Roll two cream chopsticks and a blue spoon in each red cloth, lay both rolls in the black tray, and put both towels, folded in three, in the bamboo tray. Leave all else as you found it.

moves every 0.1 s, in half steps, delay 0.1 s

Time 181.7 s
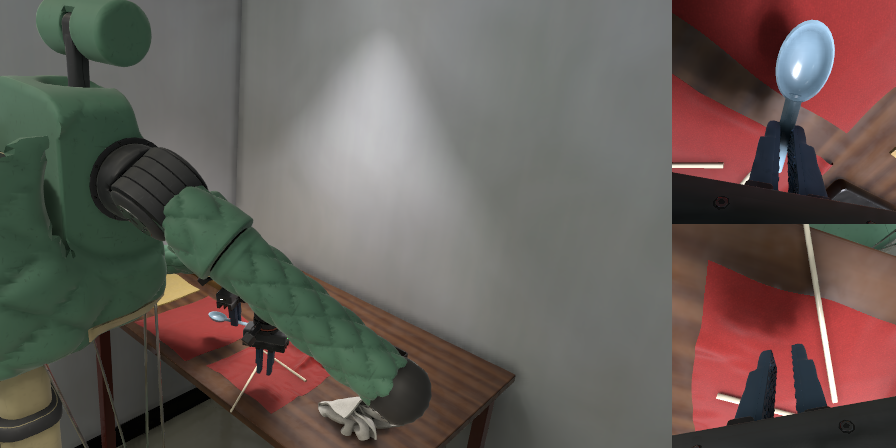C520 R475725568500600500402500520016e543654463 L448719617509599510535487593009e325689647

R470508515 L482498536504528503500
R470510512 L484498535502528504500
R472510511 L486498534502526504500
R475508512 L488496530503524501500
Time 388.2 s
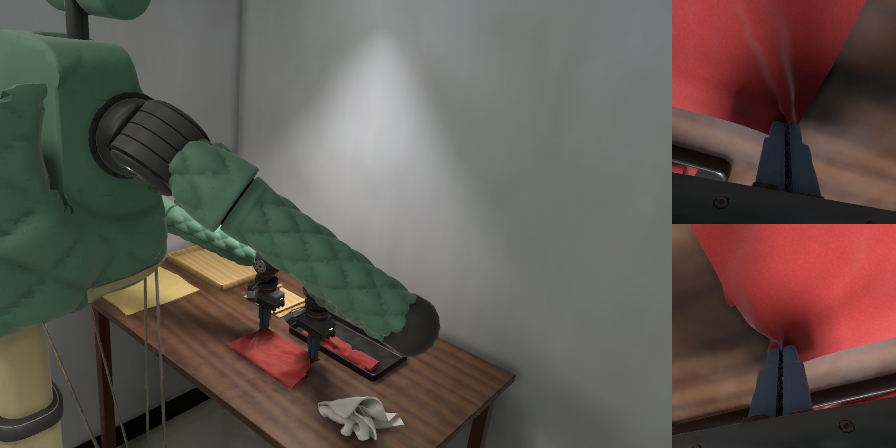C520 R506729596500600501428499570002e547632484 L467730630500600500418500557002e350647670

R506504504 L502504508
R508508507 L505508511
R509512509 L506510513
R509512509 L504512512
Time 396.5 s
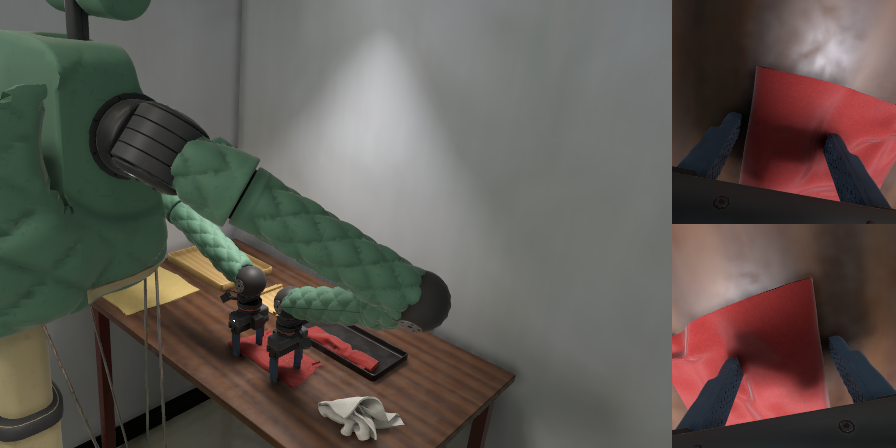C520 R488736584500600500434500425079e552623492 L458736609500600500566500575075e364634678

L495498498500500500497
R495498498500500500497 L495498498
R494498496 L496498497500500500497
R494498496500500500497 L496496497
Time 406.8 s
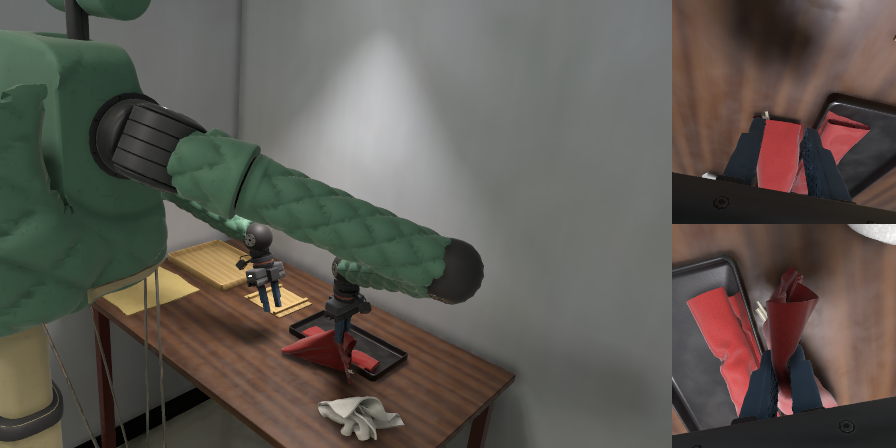C520 R524710590500600500434500425012e561602481 L472713628530592474566500575034e346624687

L461526511482500478500
L467524505484500481500
L474522502486500485500
L484514499490500489500
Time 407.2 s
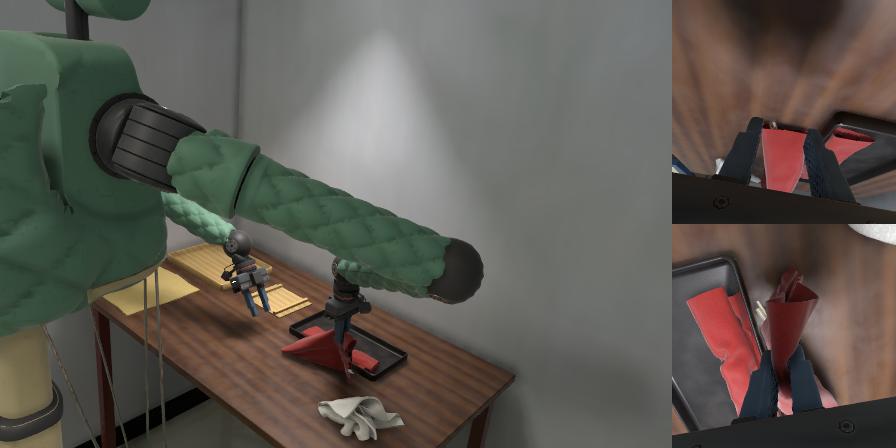C520 R524710590500600500434500425012e561602481 L465719630543582462566500575038e329626685

L492506497
L496502497499498498503
hold
L497498499500500500500
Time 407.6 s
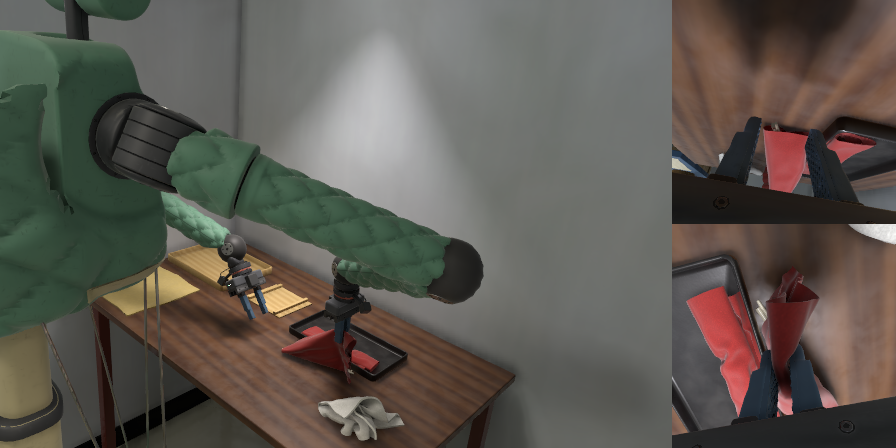C520 R524710590500600500434500425012e561602481 L463720630546579460565500576041e325628684

hold
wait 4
L500496496
hold
hold
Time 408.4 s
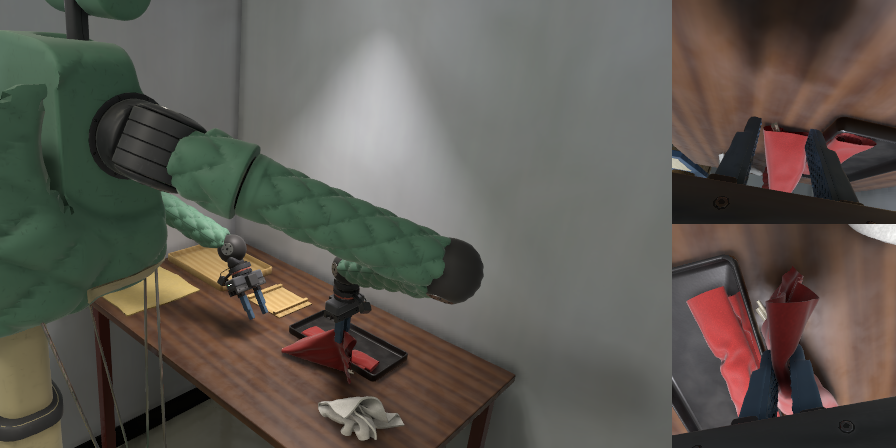C520 R524710590500600500434500425012e561602481 L463720630546579460566500575041e325628684

hold
R494488496
R490478494
R486470489
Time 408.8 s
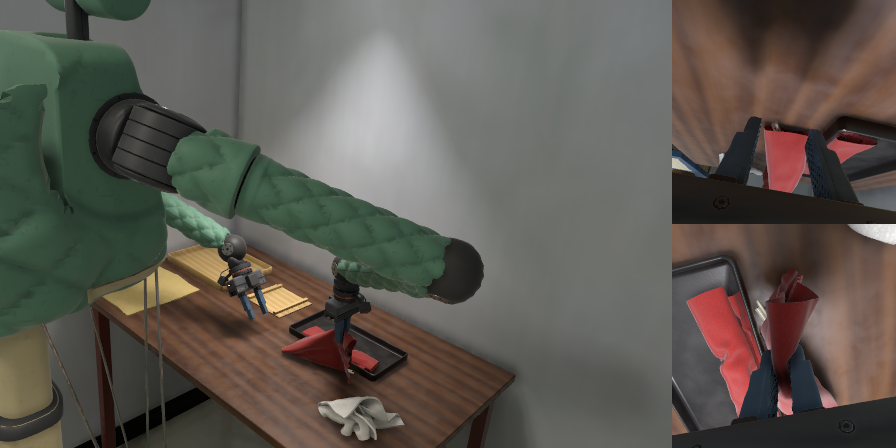C520 R524710590500600500434500425012e561602481 L463720630546579459566500575041e326628684

R481466485
R478468482
R477474480
R474474479500498500500
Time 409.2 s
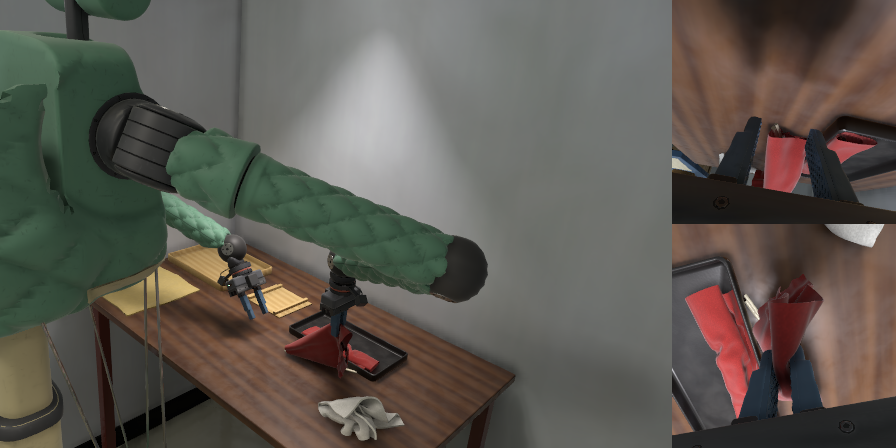C520 R521703587500600500434500425012e561599478 L463720630546579460566500575041e325628684

R471476477500496500500
R468480476
R467484474498496501500
R469490473498496501500e501496502
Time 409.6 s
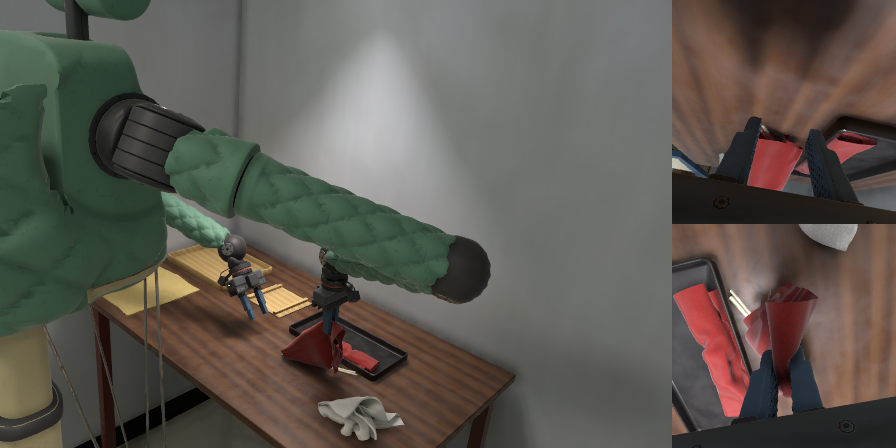C520 R515699582500600501436501423012e562598474 L463720630546579460566500575041e326628684

R471496472500496500500
R471500472500494500500
R469502473500494500500
R470504475500494500500
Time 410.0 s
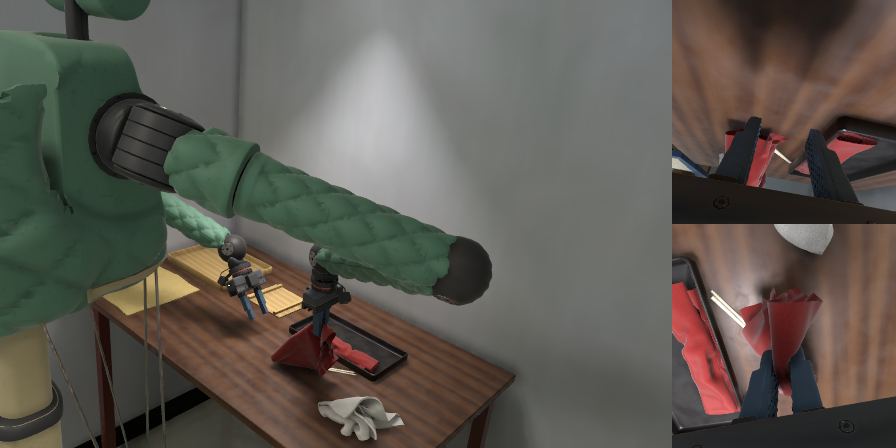C520 R508698577500600500438500421012e561597472 L463720630546579460566500575041e326628684

R475506477500494500500
R480506481
R484504486500498500500
hold
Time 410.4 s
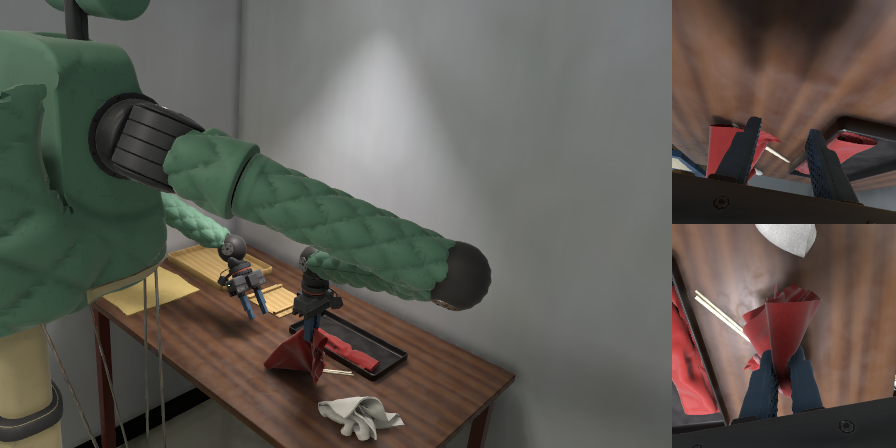C520 R503700572500600500442500419012e561599470 L463720630546579460566500575041e326628684

hold
R497498499
hold
hold
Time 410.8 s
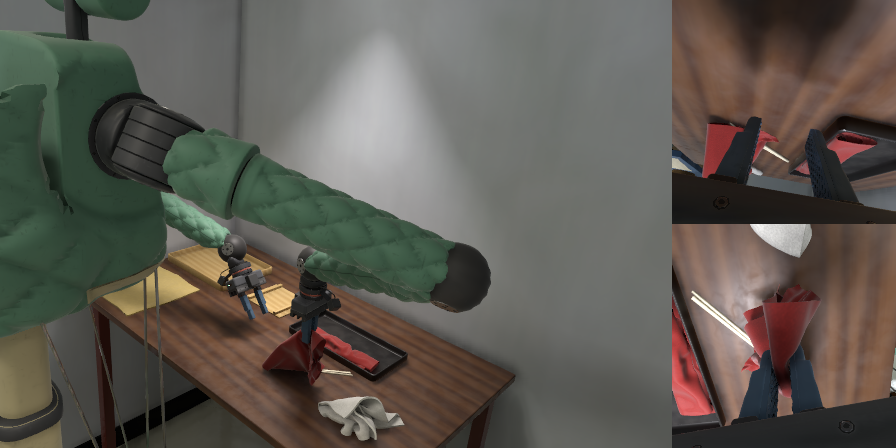C520 R502700571500600500442500419012e561599469 L463720630546579460566500575041e326628683

hold
hold
hold
hold
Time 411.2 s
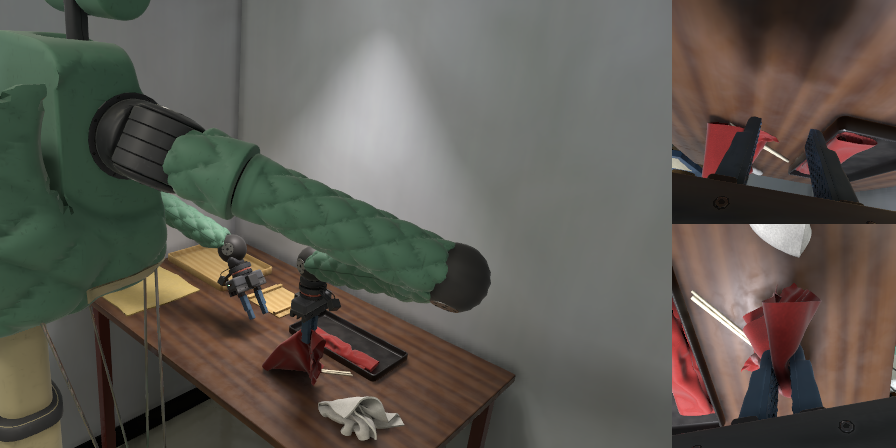C520 R502700571500600500442500419012e561599469 L463720630546579460566500575041e326628684

hold
hold
hold
hold
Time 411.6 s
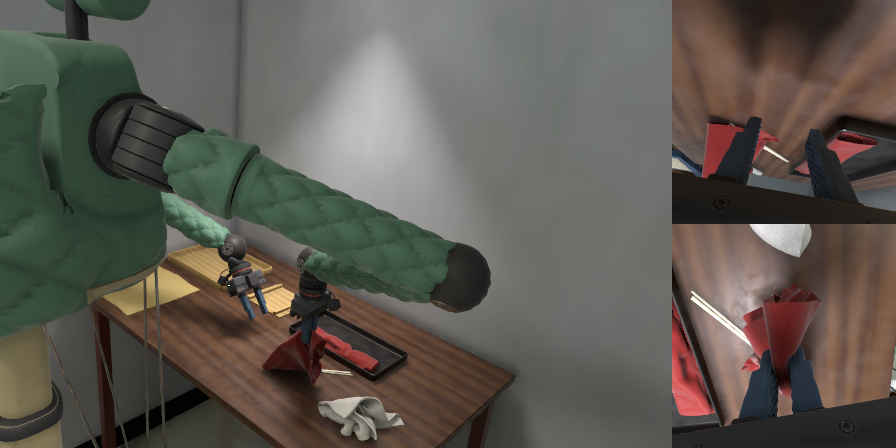C520 R502700571500600500442500419012e561599469 L463720630546579460566500575041e326628683

R496504497 L501494497500496504500
R496510496 L504490496503490510497
R496516496 L510484493504486516500
R496520496500502500500 L513480489503482519500
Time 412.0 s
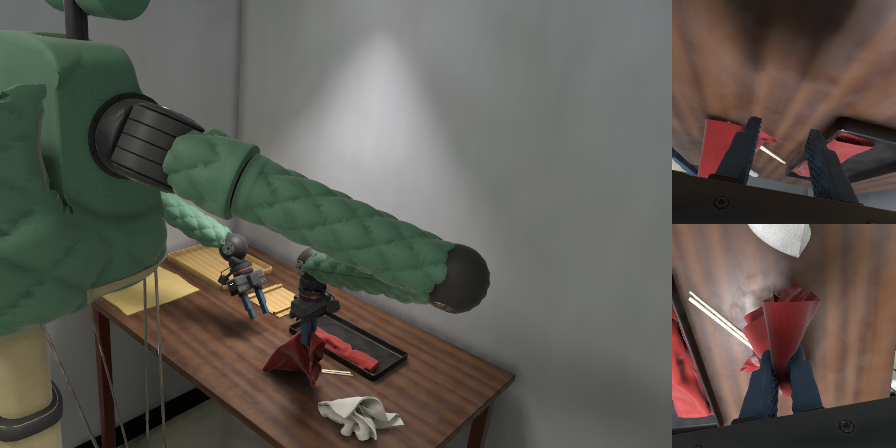C520 R502702571500600500442500419012e560600469 L464720630545581462563502578041e327628684

R493522495 L513482489503480521500
R492522493500502500500 L513482489504480522497e546500504
R493522495 L512484488503480521500e549498505
R493524495502502499500 L512486488503480521500e547504501
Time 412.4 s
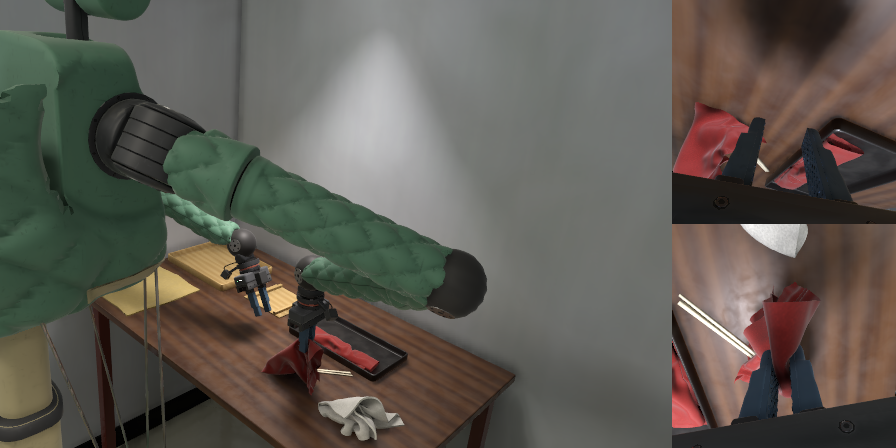C520 R501707569500600500441500419012e560603469 L467716627536588470550509586035e334628684

R493524495502504499500 L512488488503480521500
R495520494 L513488489504478518500
R495520494500502500500e498508514 L513490487504476516500
R495522494 L513490485504476516497
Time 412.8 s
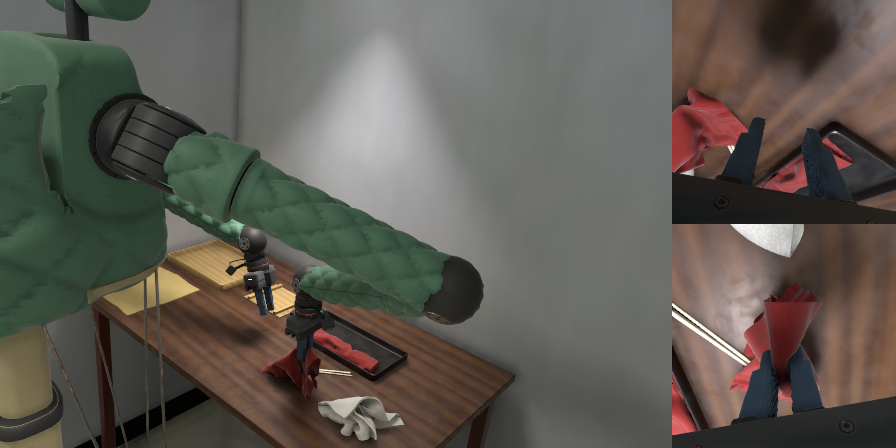C520 R500713568500600500439500421012e559606470 L470714625527594478534513593035e342630684

R495524494500502500500 L513490485504476516500
R494522492 L513492487504476513500
R495522494500502500500 L514494484504476513500
R496522493 L513494485505476515500
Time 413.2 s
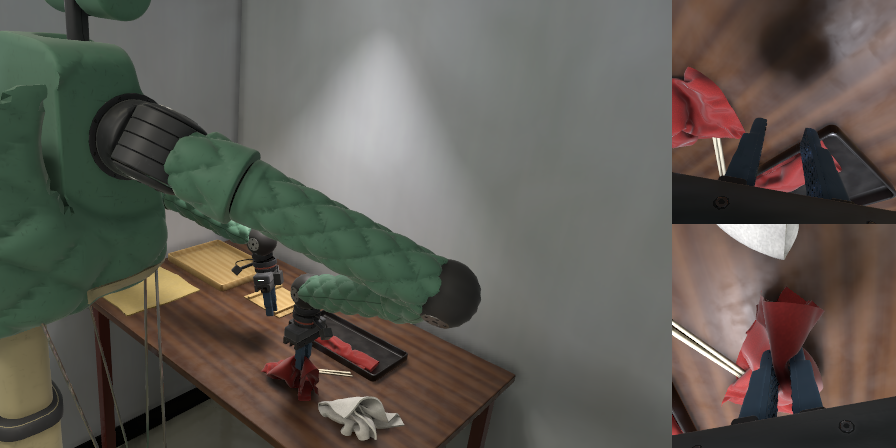C520 R500719567500600500438500421012e558608470 L474712622520597485514513598032e351632682

R496522491500502500500 L512494488505476515500
R494522492 L510494488504476513500
R494522492499504498500 L510496488504474512497
R494522492 L510498488505472511500
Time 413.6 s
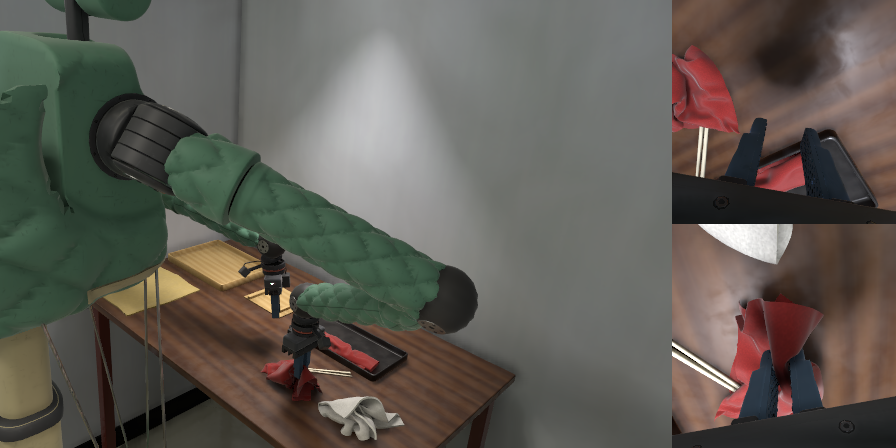C520 R499724565500600500437500422012e557611470 L477712619511599491494510599032e359635679

R491522491500502500500 L506500490507474510500e538510486
R493522490500502500500 L505502488506474508500e535508485
R493522490 L506502490504474509500
R493520490500502500500 L505502491504478507500
